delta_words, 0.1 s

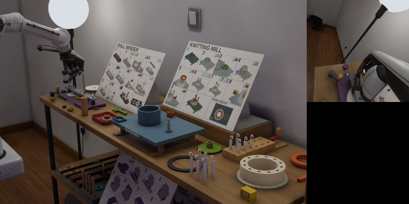R -446 570 2202, 0 100 -1, 17 1 99, 5, tips 25 48 154, 25 84 156, 9 63 91, -14 60 82, -31 58 74. Base. Camera 638, -1 30 96, 100 2 0

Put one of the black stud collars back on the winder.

R down 3 tipaway 0 close 5t500502499i501497499m500500500r500500500l501500500 B500500500
